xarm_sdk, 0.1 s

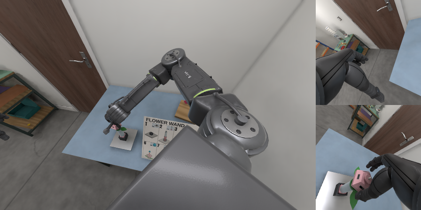R 475 -79 223, 0 -1 -100, 98 18 -1, 64, tips 13 1 105, 21 78 106, 5 77 105, -8 33 52, -18 33 46. L 575 199 425, 0 0 -100, -100 0 0, 81, tips 13 10 103, 18 -89 104, 3 -90 105, -11 -90 102, -24 -88 86. Base. Head -44 51. Camera 109 -51 741, 44 -44 -78, -70 -72 0
right.set_servo_cartesian([475.1, -78.7, 222.5, -179.6, 0.5, 100.4])
right.set_gripper_position(675)
right.move_thumb(12.8, 0.8, 104.5)
right.move_index(20.5, 77.8, 105.7)
right.move_middle(5.0, 77.1, 105.5)
right.move_ring(-7.8, 33.4, 52.2)
right.move_little(-17.9, 33.1, 46.1)
left.set_servo_cartesian([575.0, 198.5, 424.7, 179.8, 0.0, -90.0])
left.set_gripper_position(850)
left.move_thumb(12.7, 10.4, 103.3)
left.move_index(17.7, -89.1, 104.2)
left.move_middle(3.4, -89.6, 105.2)
left.move_ring(-10.5, -90.1, 102.1)
left.move_little(-23.7, -87.9, 85.7)
base.move(0.0, 0.0, 0.0)
head.move(-44.3, 51.4)

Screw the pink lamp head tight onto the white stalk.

right.set_servo_cartesian([473.3, -78.5, 223.0, -179.4, 0.0, 132.4])
right.set_gripper_position(678)
right.move_thumb(13.0, 0.3, 104.5)
right.move_index(19.6, 77.2, 105.8)
right.move_middle(5.0, 77.5, 105.5)
right.move_ring(-7.8, 33.4, 54.2)
right.move_little(-17.8, 33.0, 48.9)
left.set_servo_cartesian([574.8, 197.6, 425.0, 179.9, 0.1, -90.0])
